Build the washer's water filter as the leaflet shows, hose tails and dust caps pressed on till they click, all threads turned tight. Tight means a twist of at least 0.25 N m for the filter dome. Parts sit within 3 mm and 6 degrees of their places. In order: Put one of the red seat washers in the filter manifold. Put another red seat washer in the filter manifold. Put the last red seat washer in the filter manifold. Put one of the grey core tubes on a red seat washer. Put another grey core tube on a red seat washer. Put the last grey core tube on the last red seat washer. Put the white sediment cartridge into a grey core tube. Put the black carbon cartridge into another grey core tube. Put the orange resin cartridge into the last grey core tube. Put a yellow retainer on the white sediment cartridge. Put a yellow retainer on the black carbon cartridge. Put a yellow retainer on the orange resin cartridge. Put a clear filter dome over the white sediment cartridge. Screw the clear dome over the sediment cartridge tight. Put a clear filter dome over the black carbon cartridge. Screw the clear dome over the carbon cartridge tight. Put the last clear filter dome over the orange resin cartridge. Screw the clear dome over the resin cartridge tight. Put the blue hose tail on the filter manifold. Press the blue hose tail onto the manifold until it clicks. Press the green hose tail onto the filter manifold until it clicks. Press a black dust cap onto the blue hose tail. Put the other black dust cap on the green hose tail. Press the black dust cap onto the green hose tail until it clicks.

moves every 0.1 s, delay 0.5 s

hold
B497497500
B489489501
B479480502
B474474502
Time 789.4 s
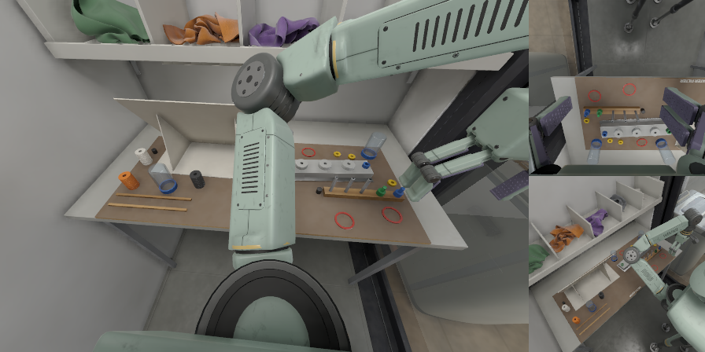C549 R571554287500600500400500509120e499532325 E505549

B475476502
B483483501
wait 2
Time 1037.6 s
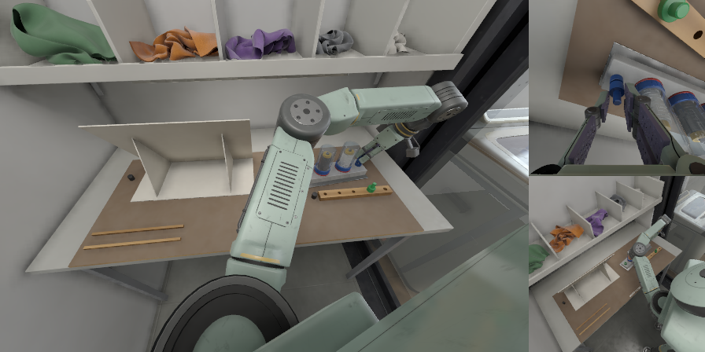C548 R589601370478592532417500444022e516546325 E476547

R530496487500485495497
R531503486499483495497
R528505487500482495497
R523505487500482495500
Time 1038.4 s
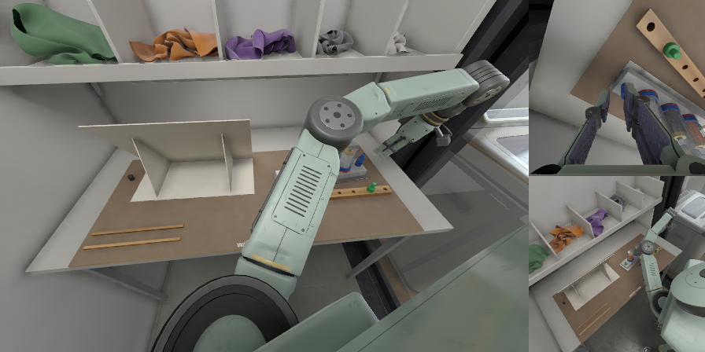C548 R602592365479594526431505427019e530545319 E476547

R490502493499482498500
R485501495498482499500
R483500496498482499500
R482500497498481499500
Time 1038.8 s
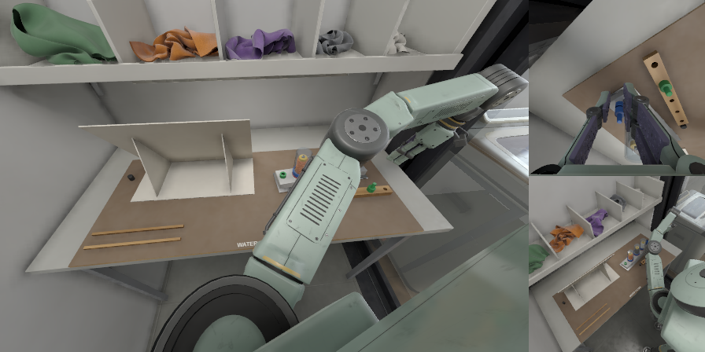C548 R609594359478596520455508411019e540548315 E476547

R481499497498481499500
R482499498498481499500
R485499499498481499500
R489499500498482499500
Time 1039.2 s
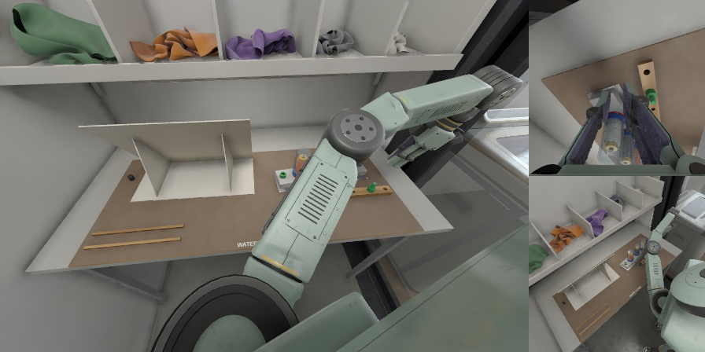C548 R606595356476596512481508402019e537548316 E476547

R493499500498482499500
R496499501499481499500
R499499501499481499500
R502499502500481499500
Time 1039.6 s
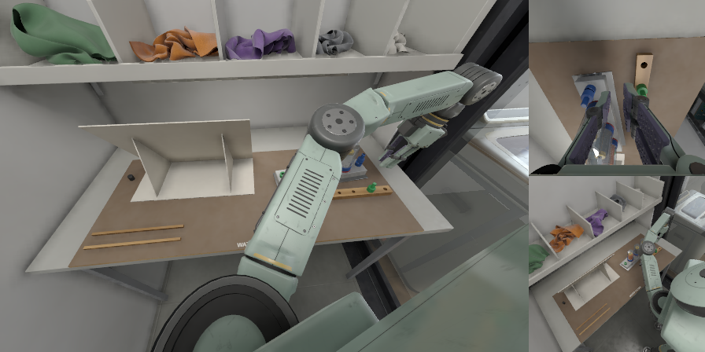C548 R598595355475597503509505401019e530548320 E476547

R504499502500481498500
R504500502501482498500
R504499503501482498500
R504499503501481499500
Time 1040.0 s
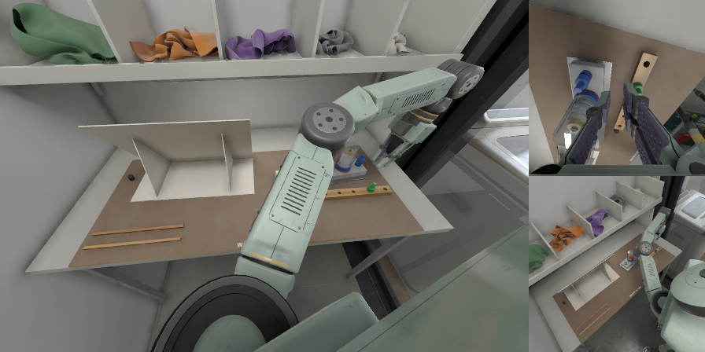C548 R595594355478597494536503407019e527548322 E476547

R503499503501481499500
R502499503501482498500
R500499503501483498500
R500499501500489499500
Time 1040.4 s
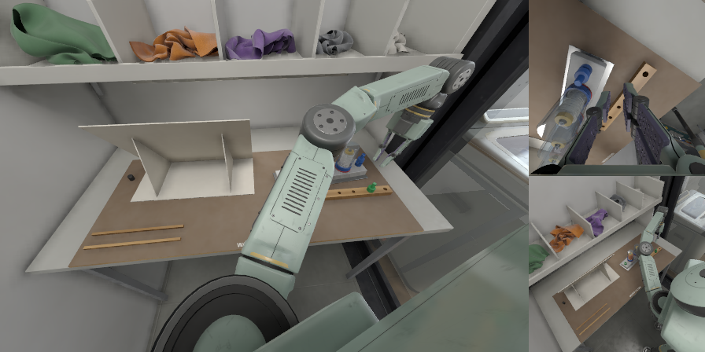C548 R596594356482598489561502420019e528549322 E476547

R500500500
hold
hold
hold
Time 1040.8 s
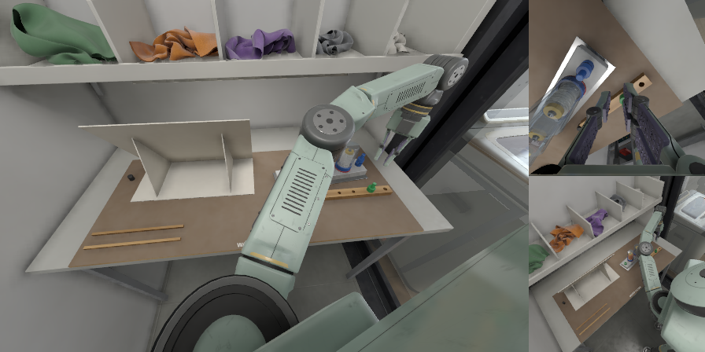C548 R597593358488598486580501440019e527549322 E476547

hold
R499500502501492500500
R498499503502484499500
R496499503502481499500
R495499503501482499500
R496499503501482499500
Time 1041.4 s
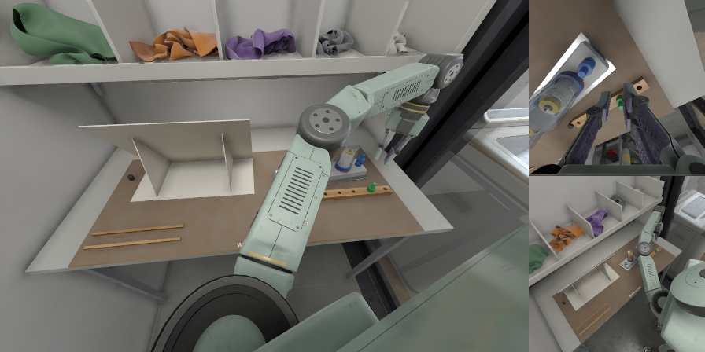C548 R597593358490598485586501448019e526549322 E476547

R496499503501481499500
R495499504502481500500
R496499504502482500500
R497498504502482500500
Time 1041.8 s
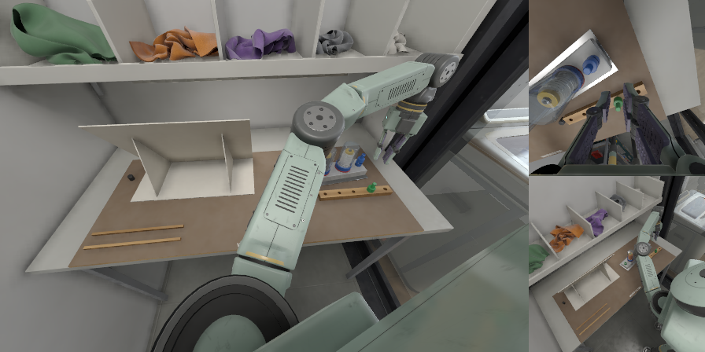C548 R596593359494599486594501465019e523548324 E476547

R497499504501481500500
R497499504502481500500
R498499504502481500500
R499499504502482500500
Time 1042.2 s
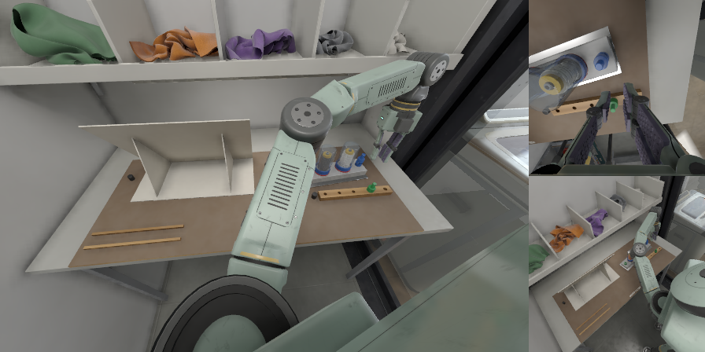C548 R594593360498599487600501492019e517547325 E476547

R499499505501482500500
R498499505501481501500
R498499505502481501500
R498500505502482501500
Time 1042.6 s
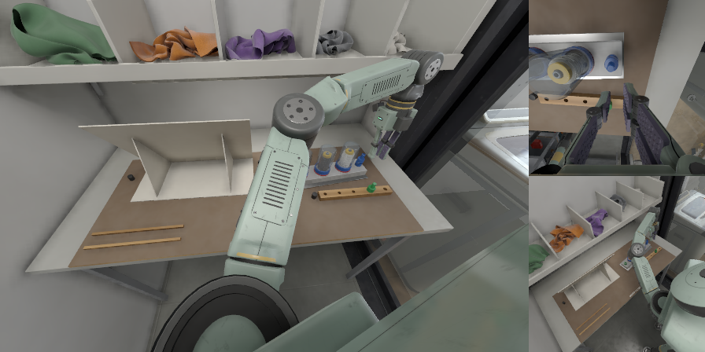C548 R593592362502599489598500520019e513545326 E476547

R498500505502481501500
R498499505501481501500
R497499505501482501500
R497500506501482502500
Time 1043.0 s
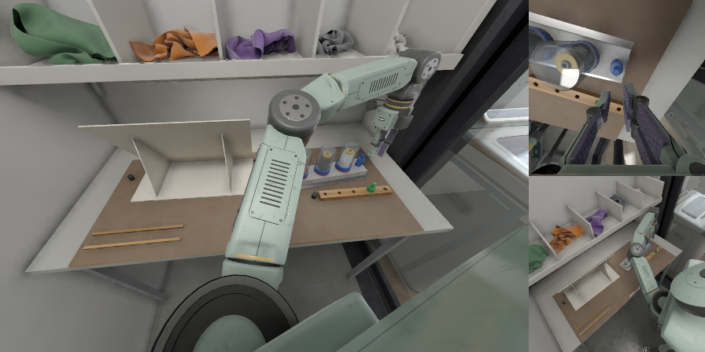C548 R592592364504600492588500547019e512544325 E476547

R497501506501482502500
R497500505501482501500
R496500505501482501500
R496500505501483502500
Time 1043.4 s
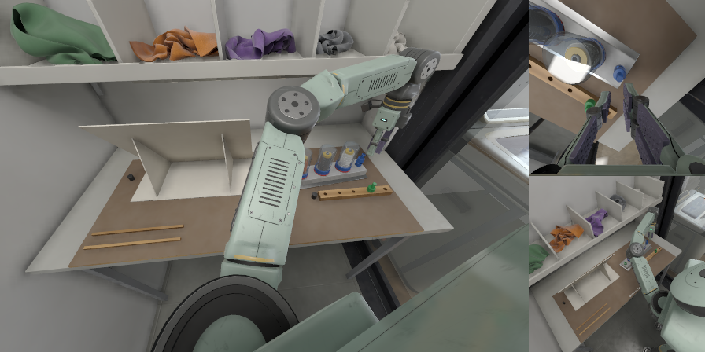C548 R591591366504600496572500570019e511542325 E476547

R498500505501485502500
R499500503501490501500
R499500502500494501500
R499500501500497500500
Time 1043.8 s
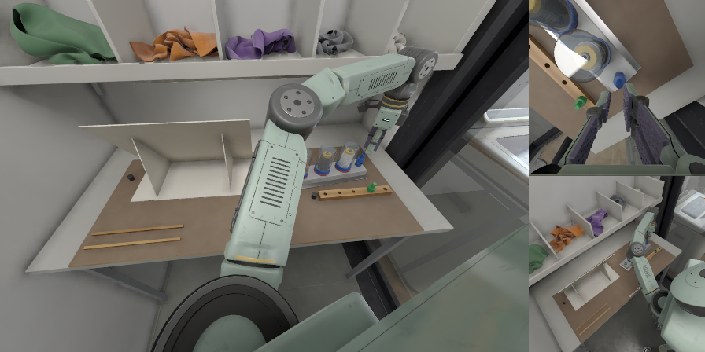C548 R590592368502600498550500587019e511541324 E476547

hold
hold
hold
R500507500
